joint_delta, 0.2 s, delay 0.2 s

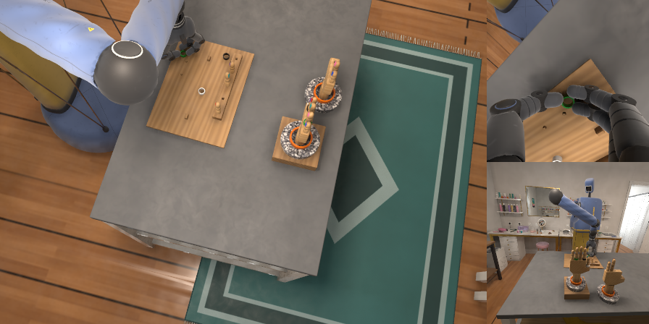R joints 98 26 -122 126 -62 -10 143, 543 -77 830, 0 0 -100, 74 67 0, 9, tips 0 -19 158, 15 8 159, -15 18 160. Torso joints 729. Base. Camera 884 -809 2147, -5 29 -96, 98 20 1

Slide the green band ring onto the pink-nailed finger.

R520507514503488526502491t500503499i500501500m500496499 B500500500
